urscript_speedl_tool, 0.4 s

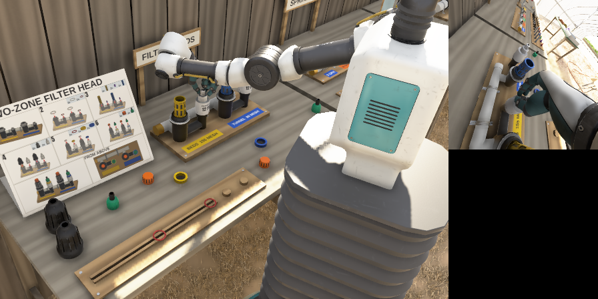R -19 832 1269, 1 100 2, 90 -2 44, 8, tips 24 40 121, 24 58 124, 7 68 126, -9 41 57, -22 42 52. Base. Camera 987, 4 65 76, 100 -6 0

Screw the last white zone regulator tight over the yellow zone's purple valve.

speedl(in_tool([-0.002, -0.002, -0.001, 0.02, 0.00, -0.01]), a=5)
rq_move(133)
set_thumb([-0.001, -0.031, 0.000])
set_index([0.000, 0.031, 0.002])
set_middle([-0.003, 0.007, 0.000])
set_ring([0.001, -0.002, 0.012])
set_little([-0.001, -0.004, 0.009])
set_base([0.000, 0.000, 0.003])
